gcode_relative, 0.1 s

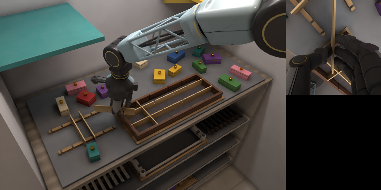R 810 145 118, 14 -4 -99, 50 -86 11, 0, tips 0 -12 175, 30 9 178, 0 10 177, -30 10 178. Camera 316 611 793, 46 -58 -67, -78 -63 0

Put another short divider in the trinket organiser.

G91 G1 X-4.3 Y-13.0 Z0.4 A-0.1 B-0.2 C6.0 S0.0
